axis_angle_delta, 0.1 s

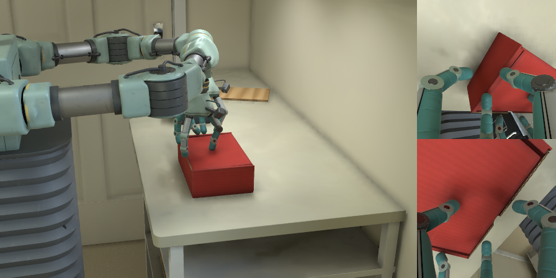R 518 -6 93, -9 1 -100, -99 5 9, 87, tips 0 -53 147, 44 25 147, -44 26 146. L 587 126 84, -1 -33 -94, 84 -51 17, 46, tips 0 31 146, 28 -16 147, -26 -15 146. Base. Camera 233 -1327 641, 22 90 -37, 97 -24 0

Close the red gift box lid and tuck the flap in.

right position: 0.0 -0.7 1.9; rotation: 0.06 0.98 0.19 0.8; gripper: 6.3; thumb: 0.0 1.3 0.0; index: -1.1 -0.6 0.0; middle: 1.0 -0.6 0.0
left position: 0.0 1.0 1.4; rotation: 0.66 0.73 0.15 0.5; gripper: 3.8; thumb: 0.0 -0.5 0.0; index: -0.4 0.2 0.0; middle: 0.2 0.1 0.1
base: 0.0 0.0 0.0
